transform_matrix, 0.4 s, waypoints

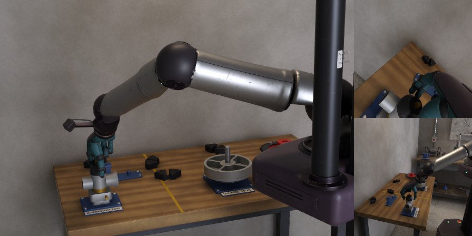R 654 294 929, -2 0 -100, 98 -22 -2, 54, tips 15 12 125, 23 81 125, 6 81 125, -10 40 64, -22 39 58. Camera -780 990 1563, 79 -54 -30, -57 -82 -4
matrix: 0.220 0.975 -0.016 0.654 0.975 -0.220 -0.003 0.294 -0.006 -0.015 -1.000 0.929; gripper: 0.054; thumb: 0.015 0.012 0.125; index: 0.023 0.081 0.125; middle: 0.006 0.081 0.125; ring: -0.010 0.040 0.064; little: -0.022 0.039 0.058

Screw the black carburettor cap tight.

matrix: -0.446 0.895 -0.005 0.653 0.895 0.446 -0.002 0.295 0.001 -0.005 -1.000 0.929; index: 0.023 0.080 0.125; ring: -0.010 0.040 0.066; little: -0.022 0.039 0.060
